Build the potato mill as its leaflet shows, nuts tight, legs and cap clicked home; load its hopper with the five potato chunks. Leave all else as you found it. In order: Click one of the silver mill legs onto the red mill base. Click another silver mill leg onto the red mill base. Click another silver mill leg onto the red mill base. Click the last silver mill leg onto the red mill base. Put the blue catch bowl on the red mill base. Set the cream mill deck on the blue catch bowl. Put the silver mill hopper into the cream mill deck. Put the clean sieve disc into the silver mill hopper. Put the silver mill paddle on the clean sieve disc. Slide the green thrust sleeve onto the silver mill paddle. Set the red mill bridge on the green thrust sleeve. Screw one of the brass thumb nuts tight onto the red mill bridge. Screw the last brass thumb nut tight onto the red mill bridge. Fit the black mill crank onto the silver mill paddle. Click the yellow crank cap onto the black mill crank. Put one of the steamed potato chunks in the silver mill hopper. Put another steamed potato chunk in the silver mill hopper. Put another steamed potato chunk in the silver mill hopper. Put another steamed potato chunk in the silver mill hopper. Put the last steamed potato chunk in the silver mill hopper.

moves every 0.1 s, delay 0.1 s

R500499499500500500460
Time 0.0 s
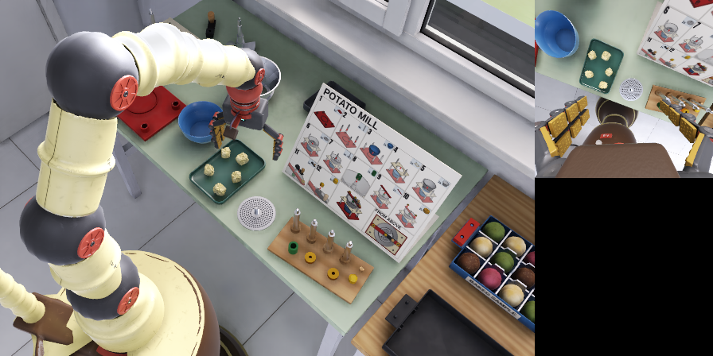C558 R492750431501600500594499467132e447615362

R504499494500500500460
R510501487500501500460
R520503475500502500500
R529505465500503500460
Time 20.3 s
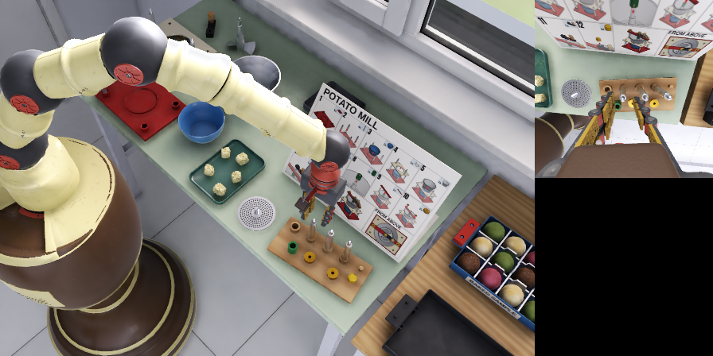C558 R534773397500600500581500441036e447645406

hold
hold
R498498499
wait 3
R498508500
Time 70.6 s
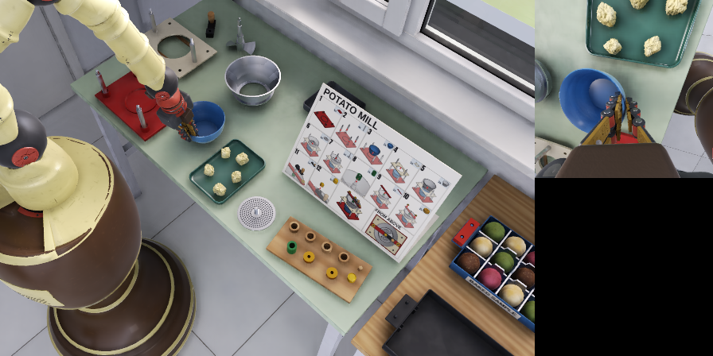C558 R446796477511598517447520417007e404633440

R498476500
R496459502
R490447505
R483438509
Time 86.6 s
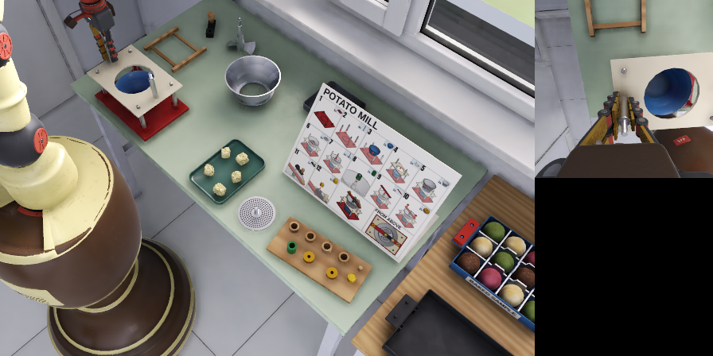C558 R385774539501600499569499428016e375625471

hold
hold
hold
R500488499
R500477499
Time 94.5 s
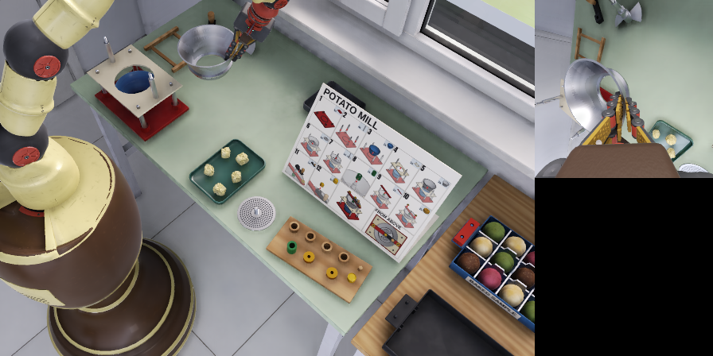C558 R475753520458590514586544473005e429638458

R443462497500493502500
R442463497500493502500
R443466498500493502500
R444471498500492502500
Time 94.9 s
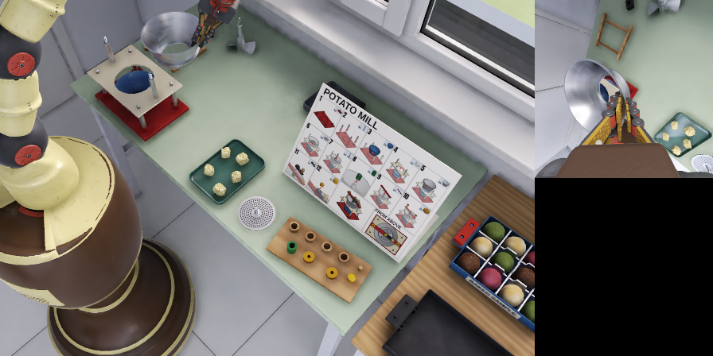C558 R452740519457590510588544481005e412625453

R446485497500493502500
R450500497500494502500
R458518498500495502500
R467529499500495502500
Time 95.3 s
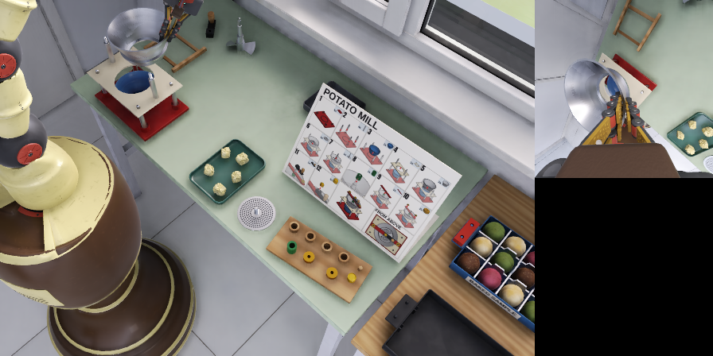C558 R432739519457590506589544489005e402620451

R473539498
R478540498500497501500
R485533498
R493523498
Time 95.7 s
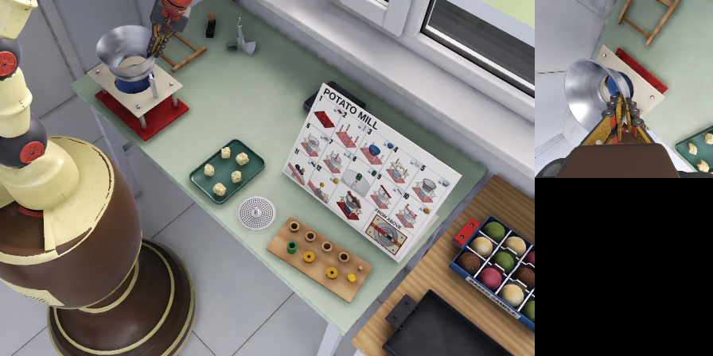C558 R423755519456590503589544492005e403624456

R498511499
Re509501509
hold
R500497499500500502500
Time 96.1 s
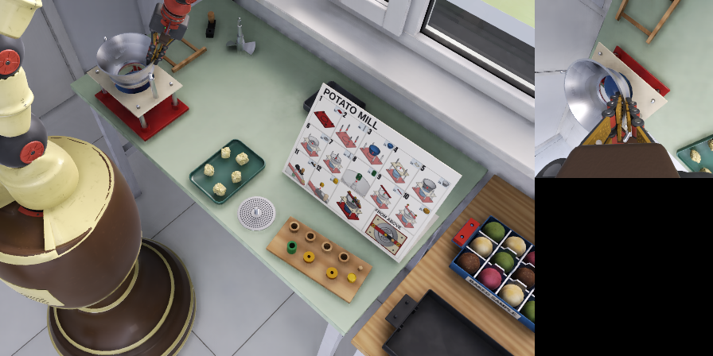C558 R423759519456590504589544492005e404625457

hold
hold
hold
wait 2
R499498498
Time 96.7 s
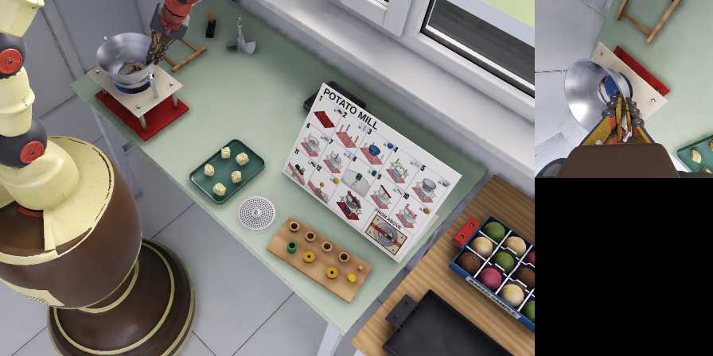C558 R423759519455589504589545492005e404625458

hold
hold
hold
R500501497
R501504496501500502500
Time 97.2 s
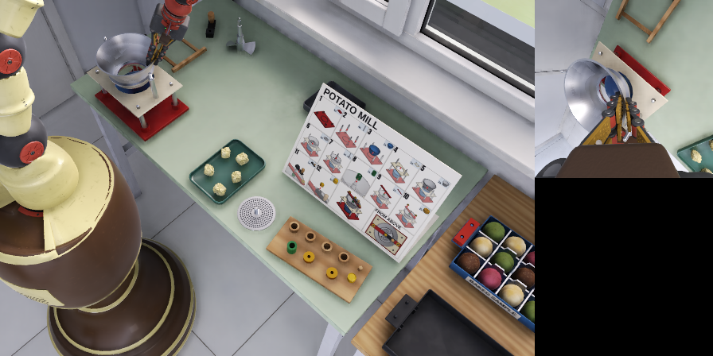C558 R423759519455589504589545492005e404625458

R500506496
R500504498
hold
hold
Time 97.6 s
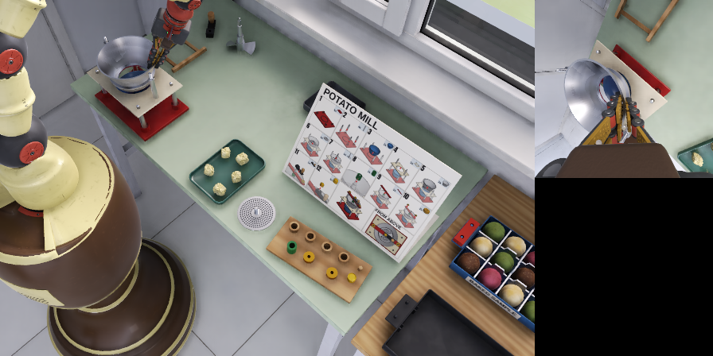C558 R423762518454589504589546493005e406626458

hold
R500498499
R500500499
R500502499
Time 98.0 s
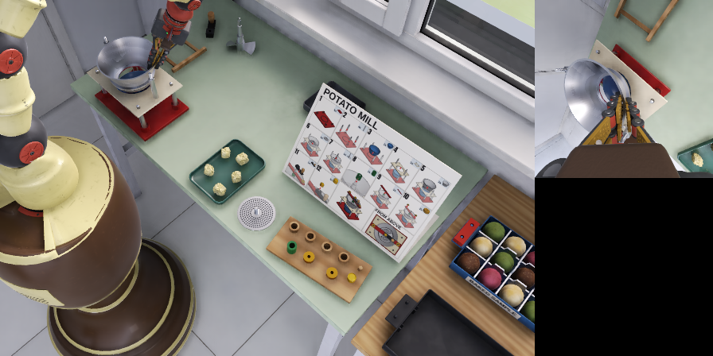C558 R423762518454589504589546493005e406626459

R499503499
R499503499
R499502499
R500502499
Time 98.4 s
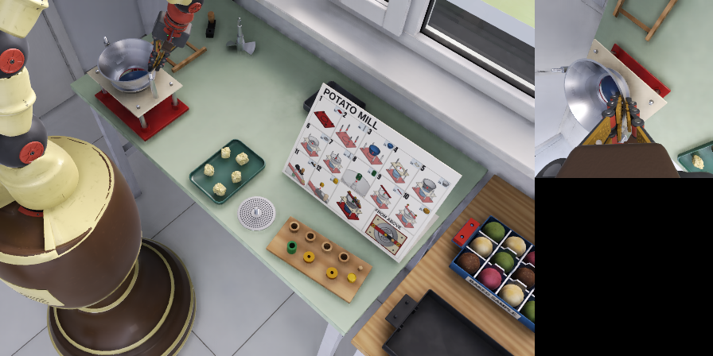C558 R423764518454589504589546493005e407627460

R500502499
R499503499
R499503499
R499502499
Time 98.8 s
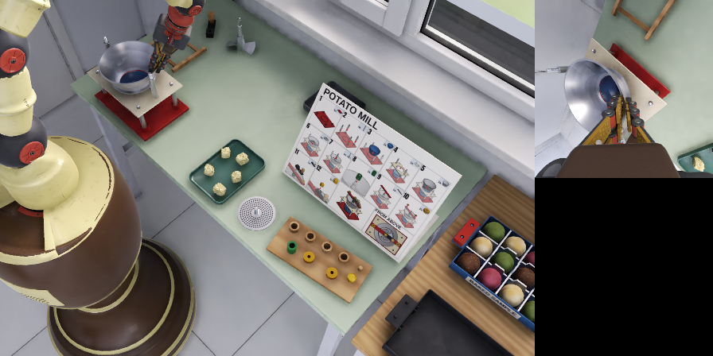C558 R423767517454589504589546493005e408628460

R500502499
R500502499
hold
R499499500
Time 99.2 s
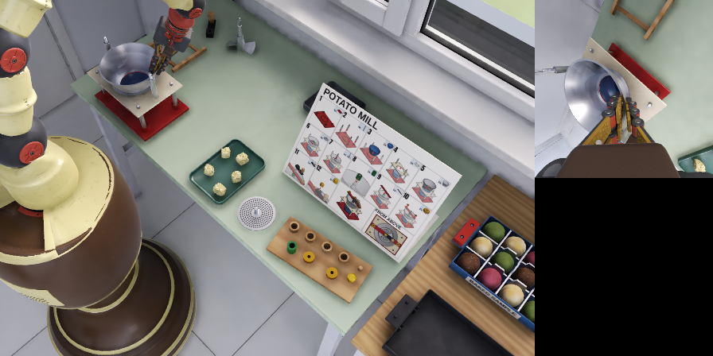C558 R423768517454589504588546493005e408629461

hold
hold
hold
R499499499500500500518
hold
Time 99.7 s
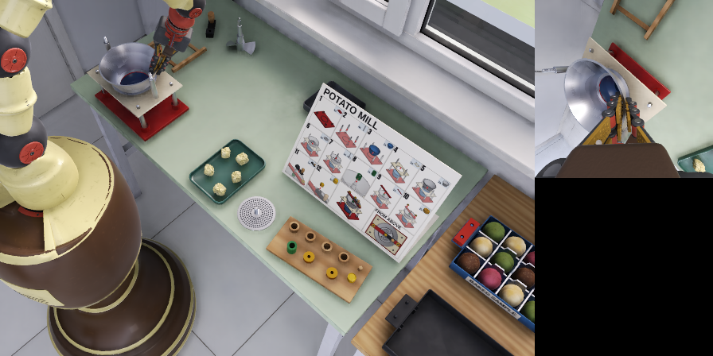C558 R423768518454589504589546493005e408629461

hold
hold
hold
hold
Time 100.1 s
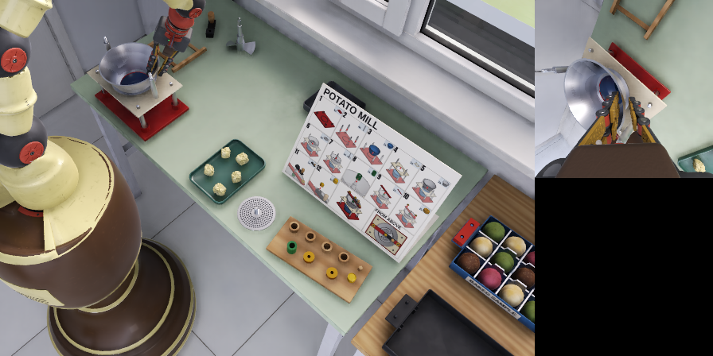C558 R423768517454589504589546493024e408629461

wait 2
R504490499
R509480498
R515470497
R517468493500500499508
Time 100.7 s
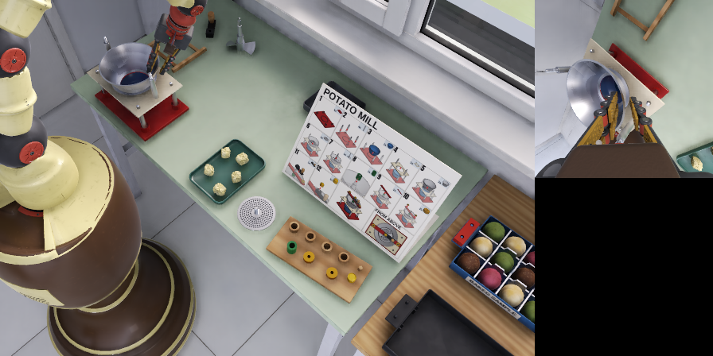C558 R426763517454589504589546493024e408627458

R519474487500500498500
R519483480500500497500
R521493471499500496500
R525497464499500495500
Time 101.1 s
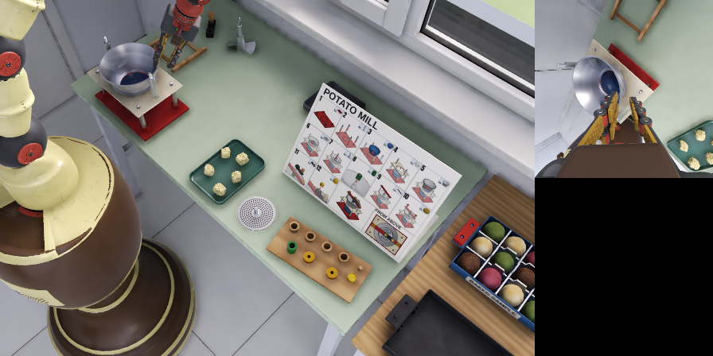C558 R434754511457590505590543492024e407623452

R529506456499500494500
R533513450499500493500
R534519447499500493500
R535520448499500492500
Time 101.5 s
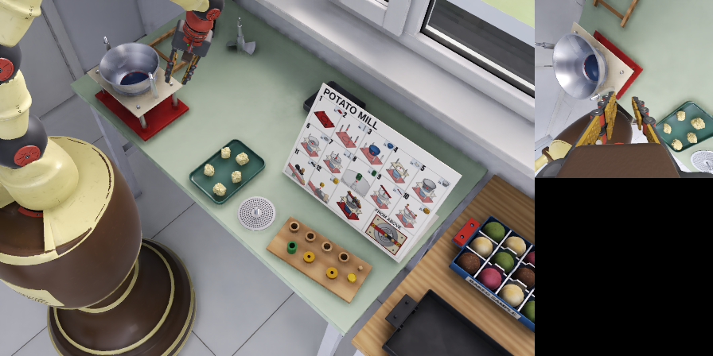C558 R446758493464593504593536492032e409622444

R535522448499499492500
R535522448498499491500
R534522447498500491500
R534521448498500491500
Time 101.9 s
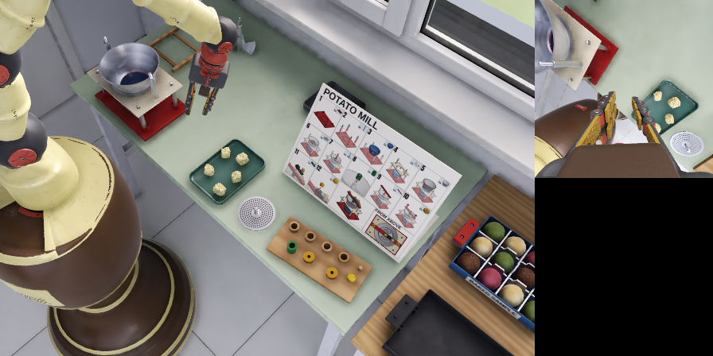C558 R458766475472596503596528492032e414624439

R534521448499500492500
R535522448499500492500
R535522447498500492500
R535522448498500491500
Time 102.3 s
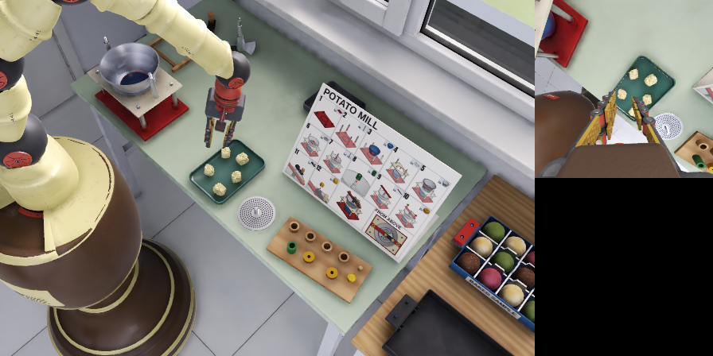C558 R474776451483599503598517491032e423628429

R535522448498499491500
R533522449499499491500
R532519453499500492500
R528516458498500493500
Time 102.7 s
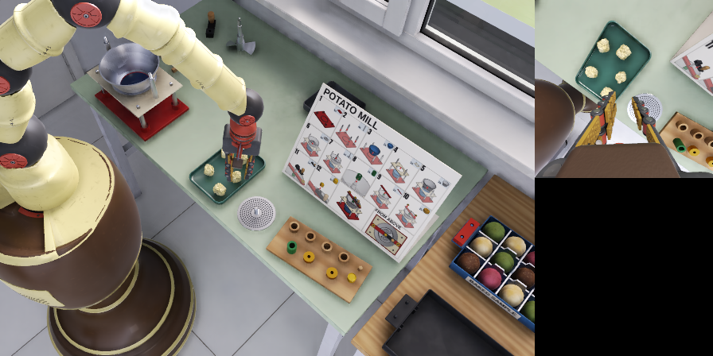C558 R488785431493600502599507492032e431633421

R521512468498500494500
R514509478
R506504489499500497500
hold
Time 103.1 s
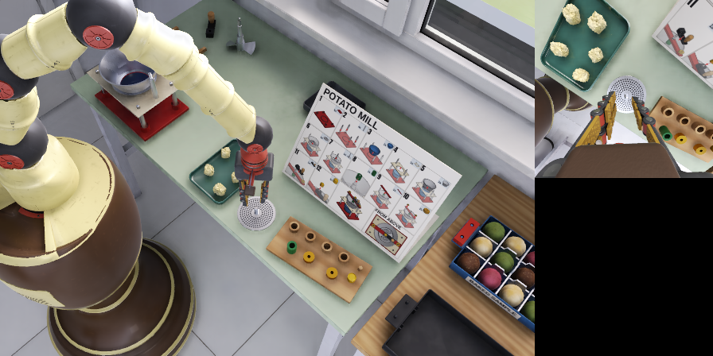C558 R496790419499600501600501491032e435637416

hold
Re508499500
hold
hold
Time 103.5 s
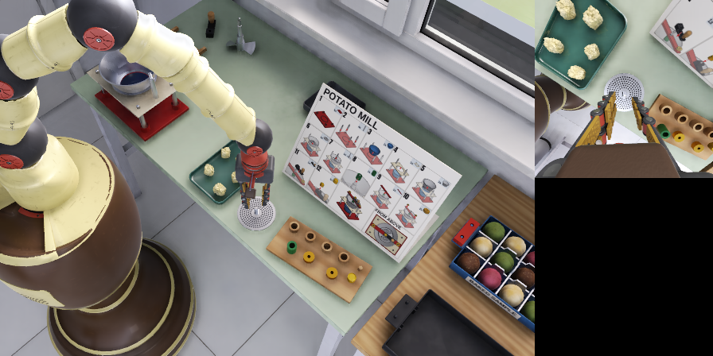C558 R496790419500600500600500492032e435636416

hold
R499505499
R499513499
R498522499
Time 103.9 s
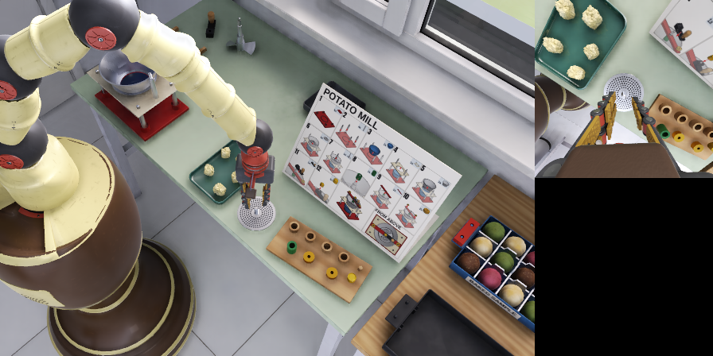C558 R496791419500600500600500492032e436636416

R499524499
R498522499
R499516499
R498508499
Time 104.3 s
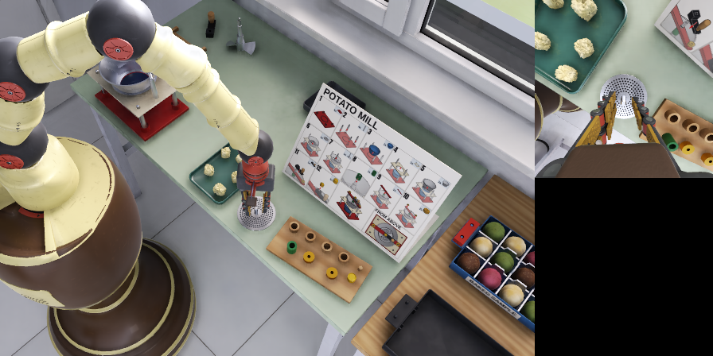C558 R496802418500600500600500492032e442644417

hold
hold
R499498499500500500468
hold
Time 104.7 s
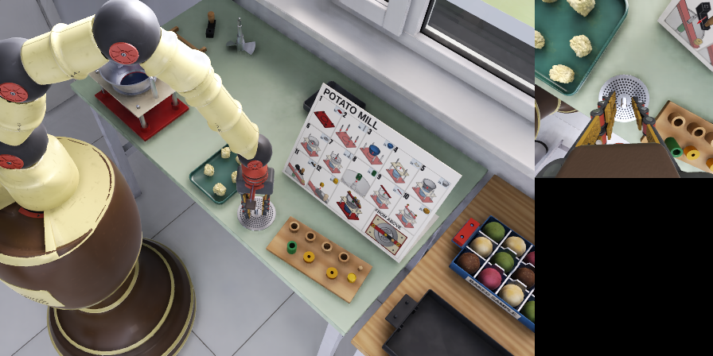C558 R496803418500600500600500492032e443644416

hold
hold
R499498500
hold
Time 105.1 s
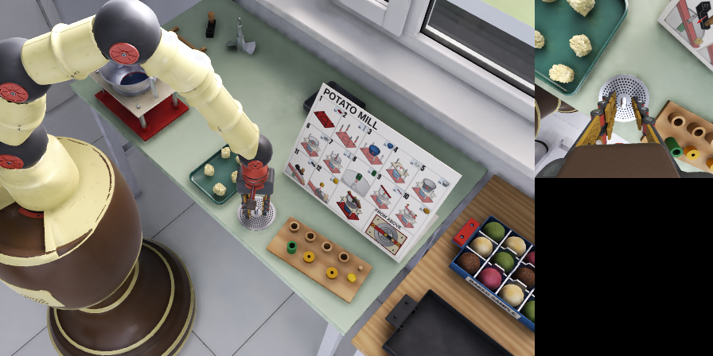C558 R496803418500600500600500492027e443644416

hold
hold
hold
hold
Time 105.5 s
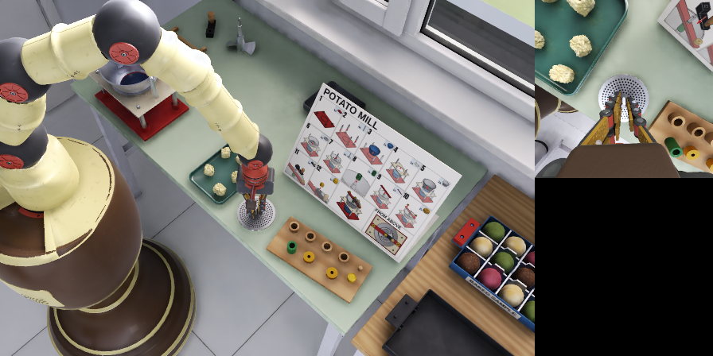C558 R496803418500600500600500492010e443644417

hold
hold
hold
hold
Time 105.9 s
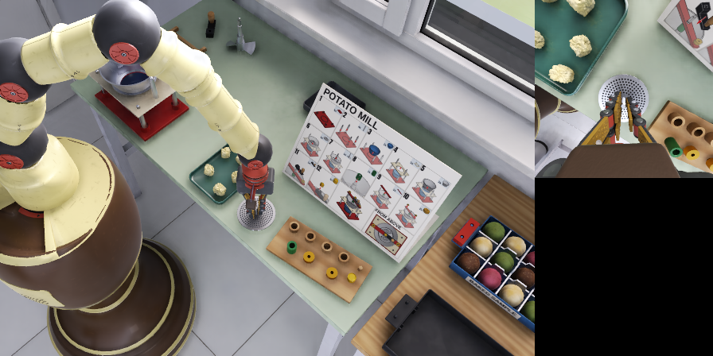C558 R496803418500600500600500492009e443644417

R499489499
R498478500
R495467504
R489463510
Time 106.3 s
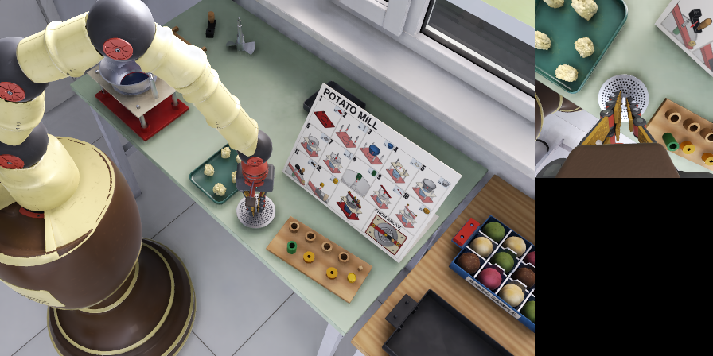C558 R495797419500600500600500492009e438639417

R480464521
R471467531
R463468538
R460466541
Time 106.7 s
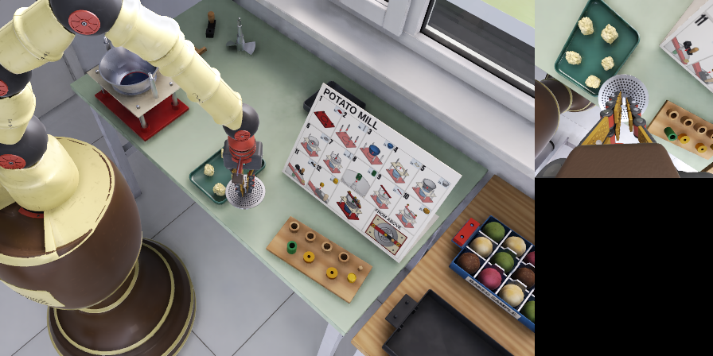C558 R485783430501600499600499491009e425629422

R459465542
R460465542
R460466542
R460466542
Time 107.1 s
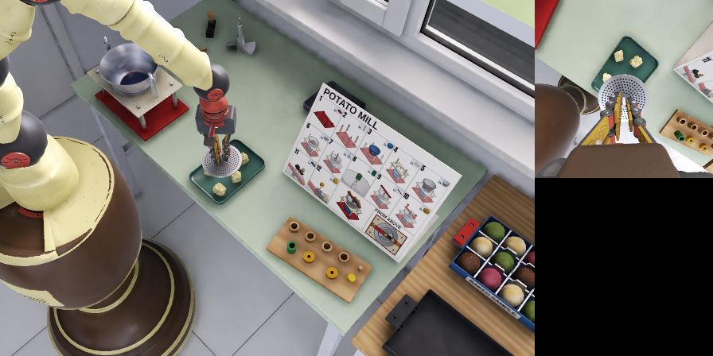C558 R470770447501600499600499491009e407619427

R459466542
R459465542
R459465543
R459465543
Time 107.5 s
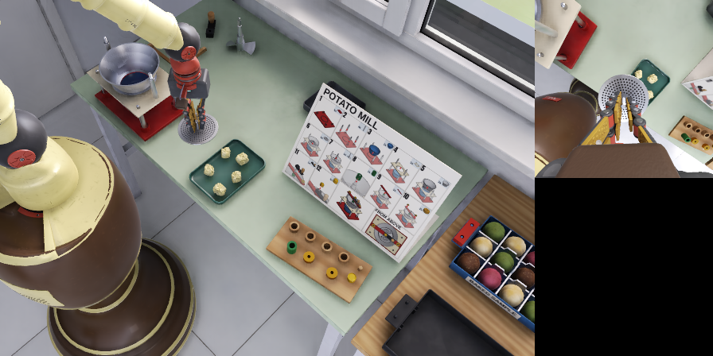C558 R453757465501600499600499491009e390613428

R460465543
R459467543
R458472544
R456479546
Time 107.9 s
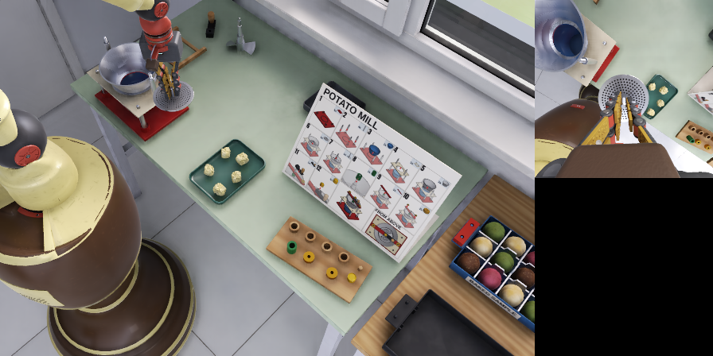C558 R437744483501600499600499491009e379610426

R455488548
R455495549
R455499548
R457501545
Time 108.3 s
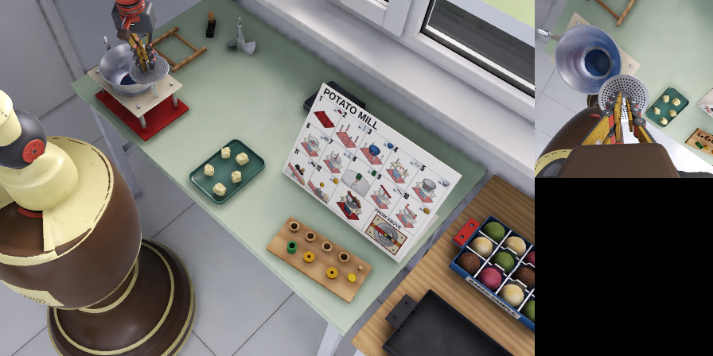C558 R419742502501600499600499491009e376610431

R464505537501500501500
R472513529
R480527522
R484540518
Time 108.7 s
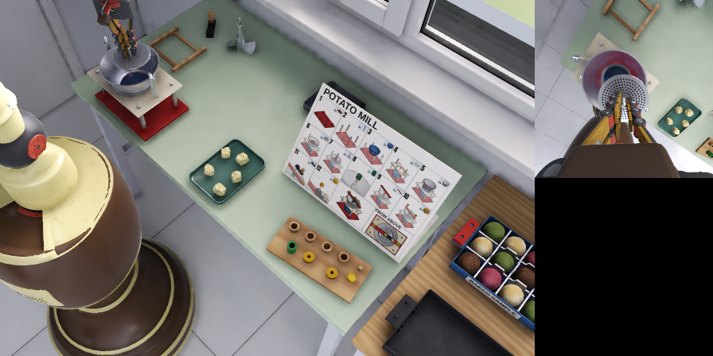C558 R408745514501600499600499491009e376611437

R489547513e511515541
R493547508e511517539
R497539502e510515531
R499528499e507513521
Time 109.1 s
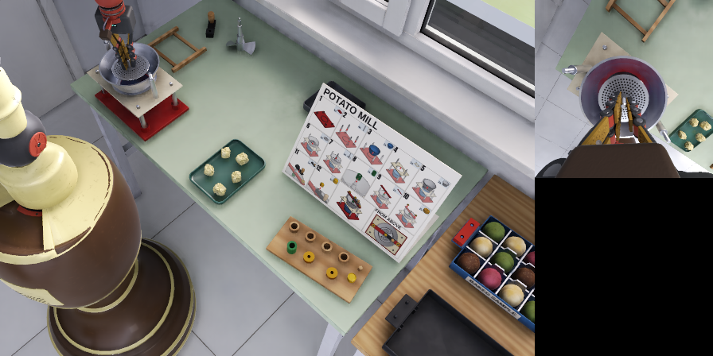C558 R404766520500600499600500491009e381618454

R501512498e505507512
R501504498
hold
hold
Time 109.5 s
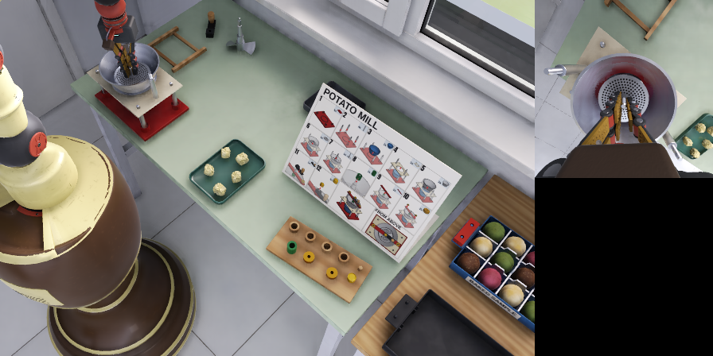C558 R404770519500600500600500491009e382619457

hold
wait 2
R502498499
hold
hold
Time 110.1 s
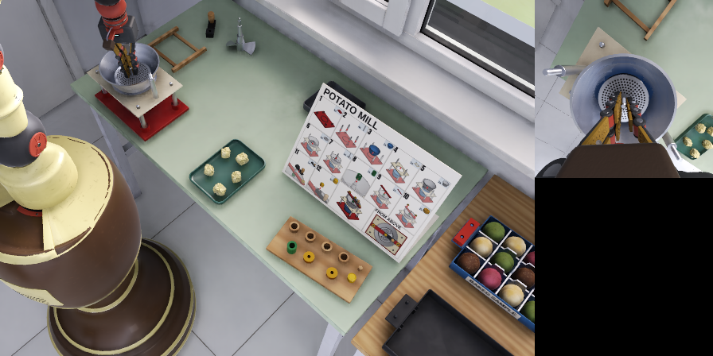C558 R404770520500600500600500492009e382619457

hold
R500503499
R500508499
R500511499
R500510499
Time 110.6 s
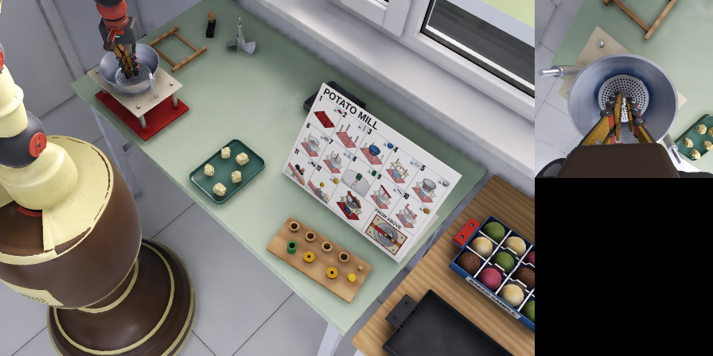C558 R404772520500600500600500491009e383621459

R500505499
R500501499
hold
hold
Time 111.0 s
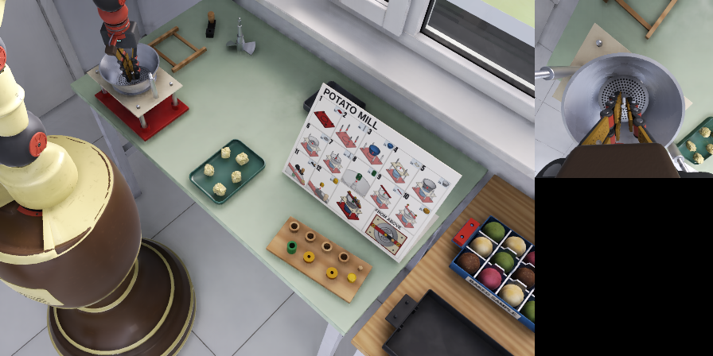C558 R404775520500600500600500492009e383622460

R500499499
R500501499
R500504498
R501505498
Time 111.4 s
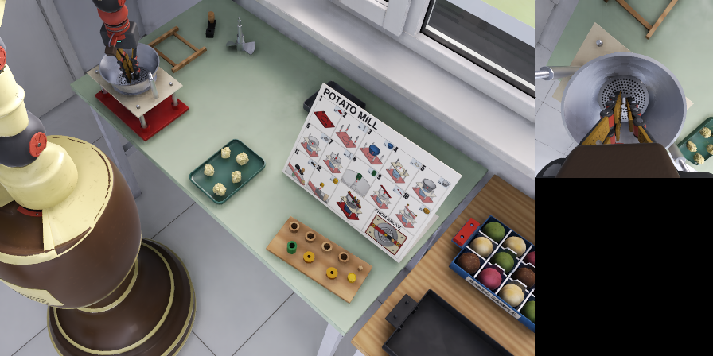C558 R404776520500600500600500492009e383622461

R501504498
R501504499
R500503499
hold
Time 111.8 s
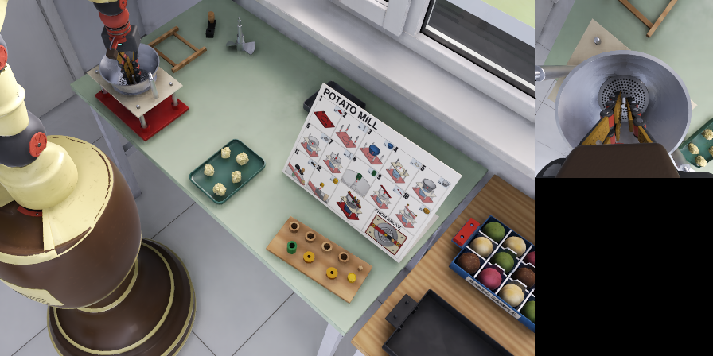C558 R404778520500600500600500492009e384623462

R500498499
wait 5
R501499499500500500514
hold
hold
hold
hold
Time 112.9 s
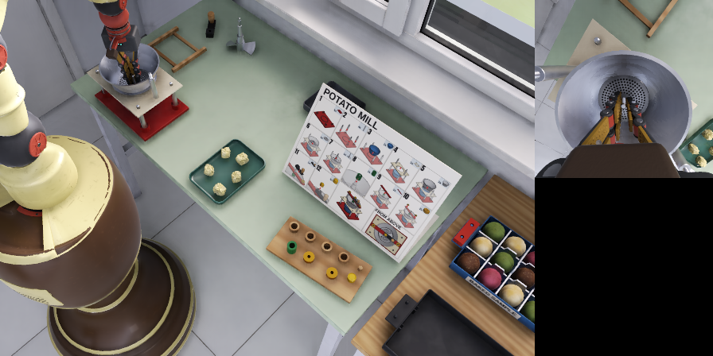C558 R404778520500600500600500492011e384623462

hold
R500498499
hold
hold
hold
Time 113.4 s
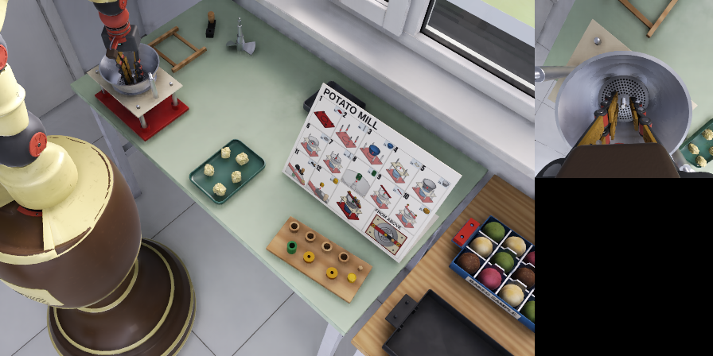C558 R404778520500600500600500492023e384623462

R500489499
R500478499
R501463499
R501456499500500500509
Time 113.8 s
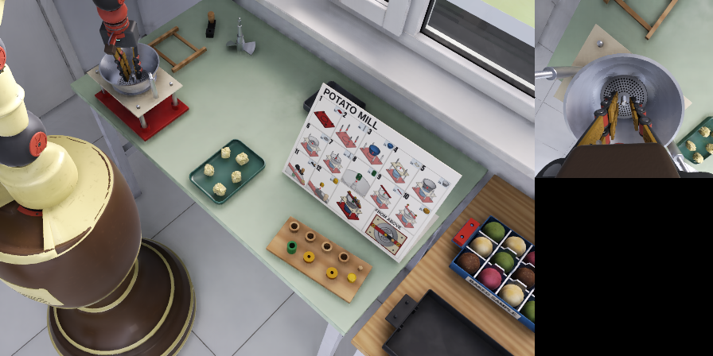C558 R404771520500600500600500492023e382620457

R505456503500502500500
R510464507500505500500
R517475513499508501500
R523483518499511501500
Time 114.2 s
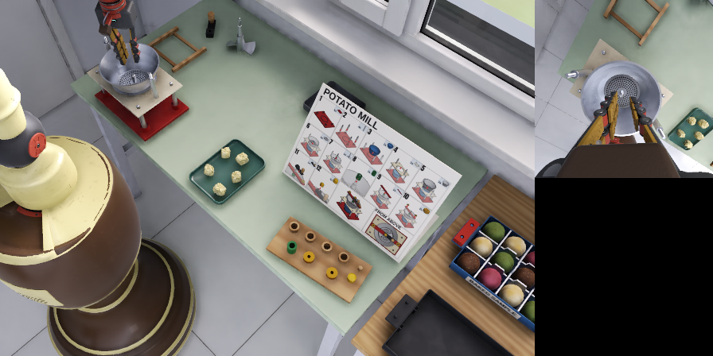C558 R406757522501600501599499487026e380615450

R532489526500515500500
R540491532500519499500
R546495536500522500500
R550499539500524500500
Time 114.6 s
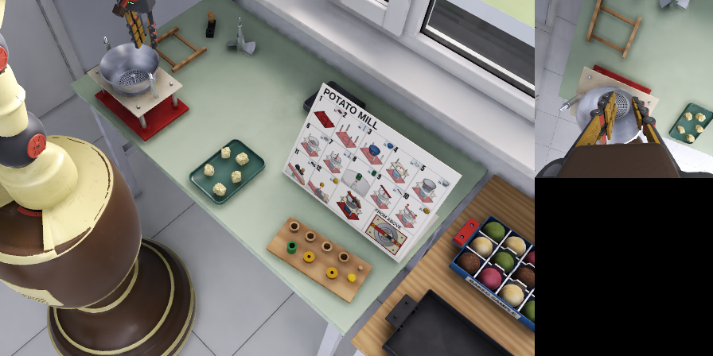C558 R422753535500600500592500462032e388619459

R552504540501524499500
R551508540501524499500
R550512540501524499500
R550514540501524499500
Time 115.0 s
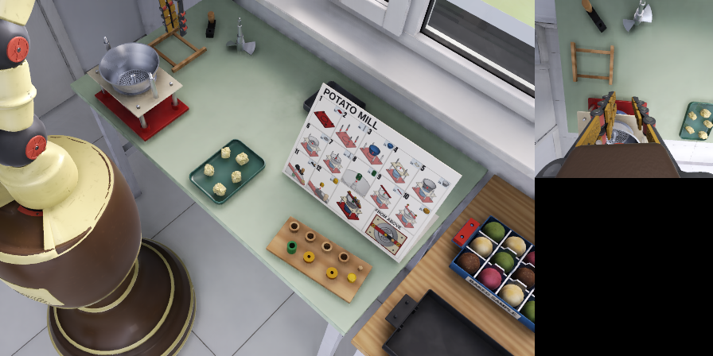C558 R443756551499600500574500433032e400630474

R550515540500524499500
R550515540501524499500
R550515540501524499500
R548515539501524499500
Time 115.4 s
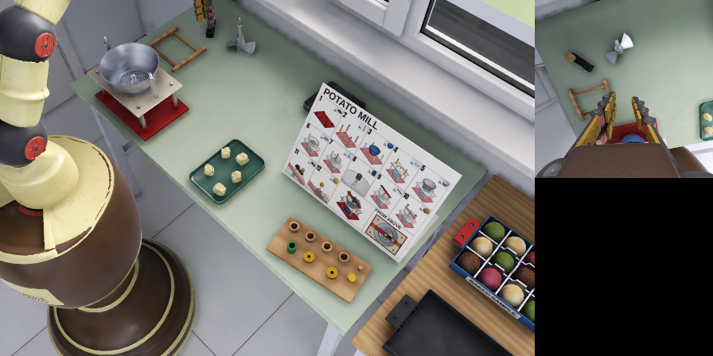C558 R463762567499600499548500412032e413647487

R545513536501522498500
R539512532501519498500
R529508524501515498500
R519505517501510499500
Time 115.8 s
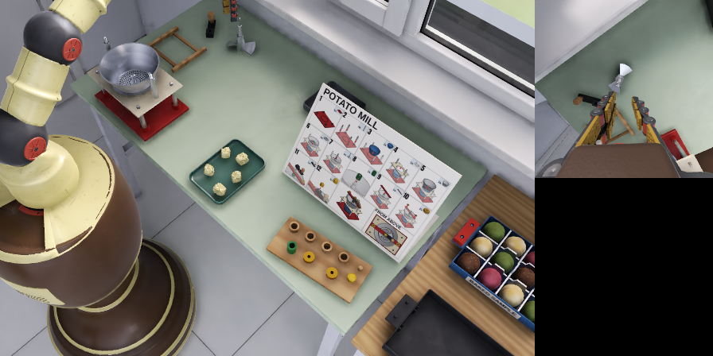C558 R480768580499600499522499403032e423667497

R509501508502505499500
R502499502
R498497499501500499500
R498497500
